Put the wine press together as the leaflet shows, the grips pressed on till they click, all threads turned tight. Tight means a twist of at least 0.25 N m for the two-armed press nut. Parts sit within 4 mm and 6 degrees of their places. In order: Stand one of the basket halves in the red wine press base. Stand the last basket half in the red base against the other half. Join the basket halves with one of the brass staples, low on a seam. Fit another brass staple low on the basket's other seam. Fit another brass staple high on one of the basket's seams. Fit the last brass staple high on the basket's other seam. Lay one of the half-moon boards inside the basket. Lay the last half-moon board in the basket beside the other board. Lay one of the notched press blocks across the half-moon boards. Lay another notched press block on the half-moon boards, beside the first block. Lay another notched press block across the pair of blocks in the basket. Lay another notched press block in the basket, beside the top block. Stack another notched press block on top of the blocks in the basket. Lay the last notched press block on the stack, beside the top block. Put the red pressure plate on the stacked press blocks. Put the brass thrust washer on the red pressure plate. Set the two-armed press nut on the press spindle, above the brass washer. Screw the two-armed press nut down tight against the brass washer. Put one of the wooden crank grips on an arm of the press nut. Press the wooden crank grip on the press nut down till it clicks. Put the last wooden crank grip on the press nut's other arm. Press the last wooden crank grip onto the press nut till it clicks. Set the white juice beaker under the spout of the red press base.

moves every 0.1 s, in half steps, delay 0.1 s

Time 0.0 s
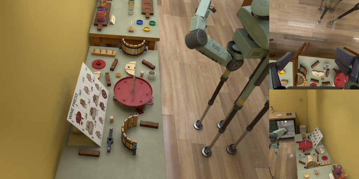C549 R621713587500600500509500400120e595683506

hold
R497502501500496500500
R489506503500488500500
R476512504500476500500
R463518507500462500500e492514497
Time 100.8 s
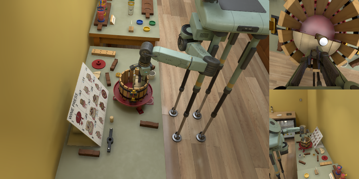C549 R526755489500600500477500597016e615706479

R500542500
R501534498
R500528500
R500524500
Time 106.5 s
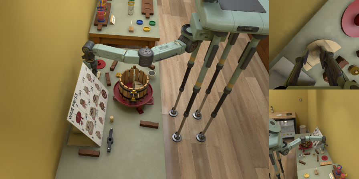C549 R440789531500600500571500571036e529727515

R500500500500500500464
hold
hold
hold
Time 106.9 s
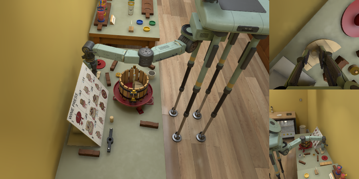C549 R440789531500600500571500571026e529727515

hold
hold
hold
hold
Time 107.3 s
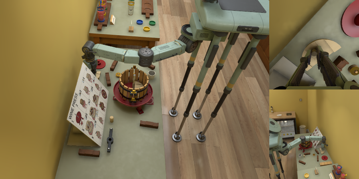C549 R440789531500600500570500571016e529727515

hold
hold
R500486500
R500470500
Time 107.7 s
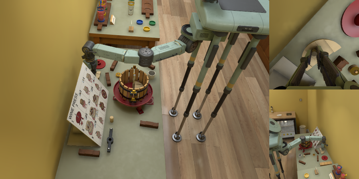C549 R440788531500600500570500571016e529727515

R500446500
R500426500
R500404500
R500390500500498500500
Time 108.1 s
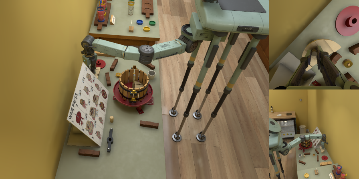C549 R440776531500600500570500571016e529722516

R500386500
R500384500500498500500
R502386501
R503388499500498500500
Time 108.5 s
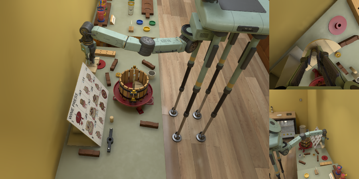C549 R440751531500600500569500572016e528710521

R511400493
R524414484
R540434470500498500500
R556454459
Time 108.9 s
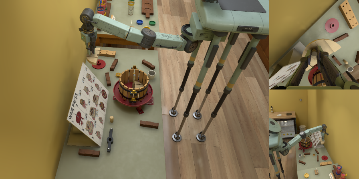C549 R444731529499600500569500572016e529700527

R573474446
R584490441501498498500
R589496435
R593498433501498498500
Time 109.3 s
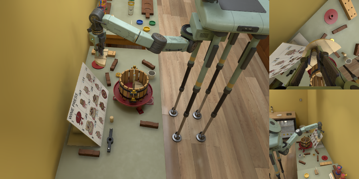C549 R460726517499600500568501574016e542696510

R594500431501498498500
R593502433
R595502434501498498500
R592502435
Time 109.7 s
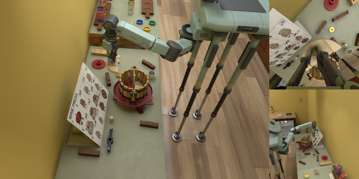C549 R480725503499600500567501574016e562695494

R589504435501498498500
R580510443e575518466
R554528465
R526542488
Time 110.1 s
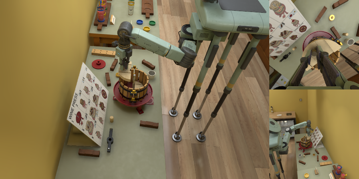C549 R498727490499600500566501575016e581698485

R510540499
R507528500
R504514500
hold
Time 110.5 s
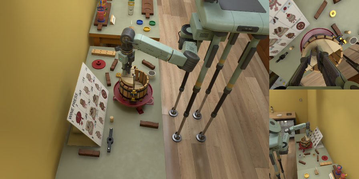C549 R500734489500600500566500575016e585702482

hold
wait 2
R501500498
R504504498500498500500
R503512499
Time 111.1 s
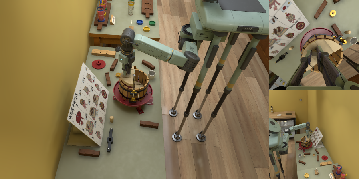C549 R500735489500600500566500575016e586702481

R502522501e512496500
R500536500e513490501
R501546498e514502497
R500550500
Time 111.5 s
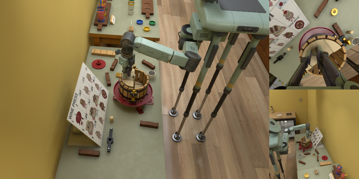C549 R501741489500600500565500576016e588702481

R500554500
R500552500
R500552500
R500550500
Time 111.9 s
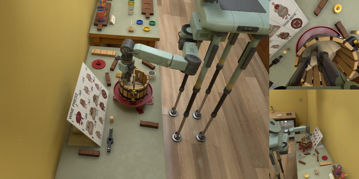C549 R501753489500600500566500576016e589706479

R500548500
R500542500
R500534500
R500528500
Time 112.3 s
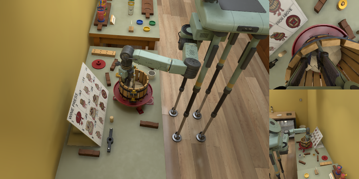C549 R501762489500600500565500576016e590711478

R500524500
R500518500
R500512500
R500506500
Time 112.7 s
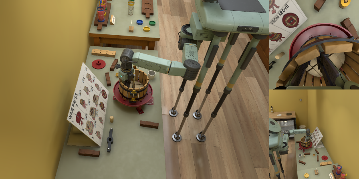C549 R500767489500600500566500576016e590714477

hold
hold
R500500500
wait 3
R500500500500500500510
R500500500500500500505
hold
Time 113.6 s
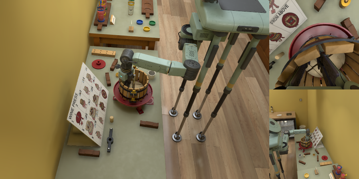C549 R501767489500600500566500576016e590714477

hold
R500496500
R500486500
R500468500
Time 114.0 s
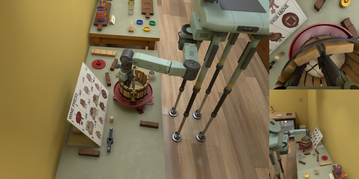C549 R501767489500600500566500576021e590714477

R500444500
R500424500
R500414500
R498416499500498500500
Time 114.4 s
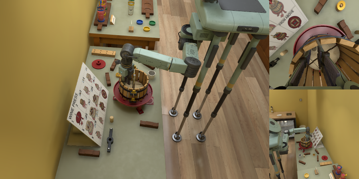C549 R500756489500600500566500576021e590709479

R490424496500494500500
R470438488500486500500
R434468471500470500500
R406494458500456500500
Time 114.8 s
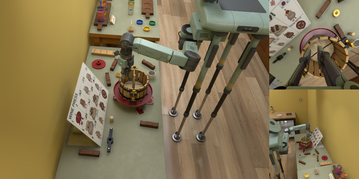C549 R498740488499600500562500579021e586701482

R396512455499450502500
R404524457498450503500
R414546461500450504500
R430560468499456502500
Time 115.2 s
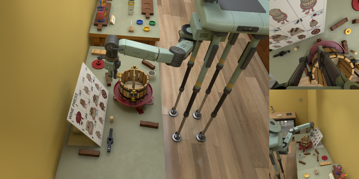C549 R477740479499600501532500595021e565701489

R451554477499466502500
R471536487498480503500
R488516493498490503500
R497506498
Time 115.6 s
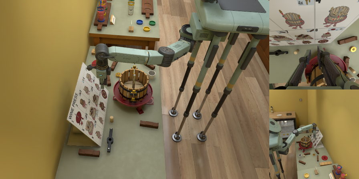C549 R466750474498600501507499600021e554707494

hold
hold
hold
B500503500
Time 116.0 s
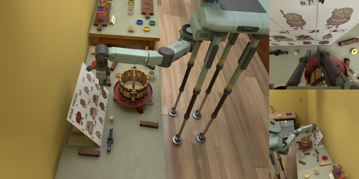C549 R466751474497600500505500600021e554707494

B500508500
B500513500
B500517500
B500521500
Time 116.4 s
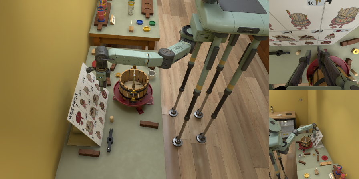C549 R466751470497600500505500600021e554707491

B500526499
B500529499
B500533499
B500535500
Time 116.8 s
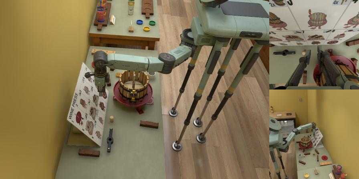C549 R466751459497600500506500600021e554707480

B501537500
B501540500
B500542499
B500543499
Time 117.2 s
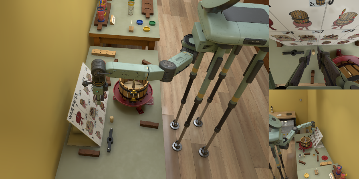C549 R465751443497600500506500600021e553707464

B500544499
B500543499
B500543499
B500543500
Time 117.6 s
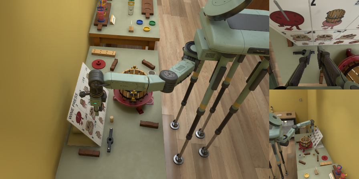C549 R464751424497600500506500600021e553707446

B500542500
B501541500
B501539499
B500535499
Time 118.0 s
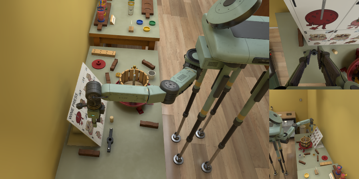C549 R464751406497600500506500600021e552707428

B500533499
B500530500
B500526500
B500521500
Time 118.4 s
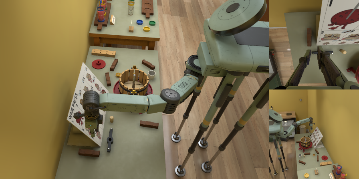C549 R463751393497600500506500600021e552707413

B500517499
B500513500
B500509500
hold
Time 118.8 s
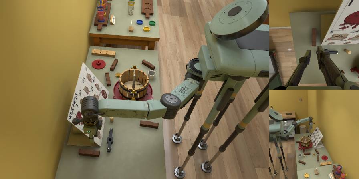C549 R463751386497600500506500600021e551707406

hold
hold
hold
hold
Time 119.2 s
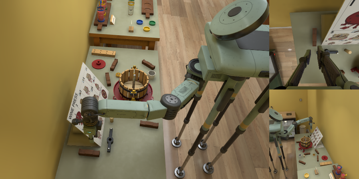C549 R463751386497600500506500600021e551707405

R500512500500500500521
R502528501
R502554501
R502576501
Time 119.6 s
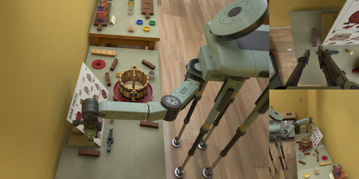C549 R463755386497600500507500600030e552708404

R502586501
R502584501
R502560501
R503538499
